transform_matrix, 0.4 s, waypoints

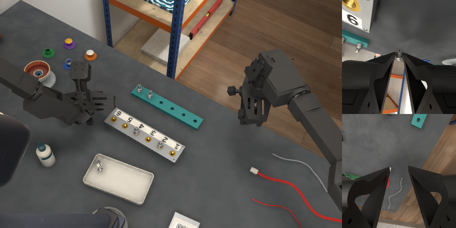R 350 -196 185, 0 0 -100, 96 28 0, 33. L 309 212 55, 71 19 -67, -37 92 -14, 15. Camera -163 -172 882, 52 17 -84, 41 -91 8
right matrix: -0.276 0.961 0.004 0.350 0.961 0.276 -0.002 -0.196 -0.003 0.003 -1.000 0.185; gripper: 0.033
left matrix: -0.592 -0.375 0.713 0.309 -0.352 0.917 0.189 0.212 -0.725 -0.139 -0.675 0.055; gripper: 0.015

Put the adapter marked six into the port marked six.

right matrix: -0.276 0.961 0.003 0.350 0.961 0.276 -0.003 -0.196 -0.004 0.002 -1.000 0.185
left matrix: -0.619 -0.416 0.667 0.307 -0.337 0.907 0.253 0.208 -0.710 -0.068 -0.701 0.069; gripper: 0.012
